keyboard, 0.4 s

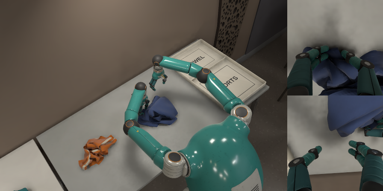R 1 1440 1271, -1 100 0, -82 0 -58, 69, tips 0 -44 146, 12 43 146, -12 43 146. L -111 1546 1145, 1 100 0, 61 0 79, 32, tips 0 24 145, 12 -24 146, -12 -26 146. Base. Camera 2367, -6 77 63, 100 7 0

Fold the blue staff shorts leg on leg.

L> f1 x12 thumb 0 -6 -1 index 0 5 -1 middle 0 6 -2
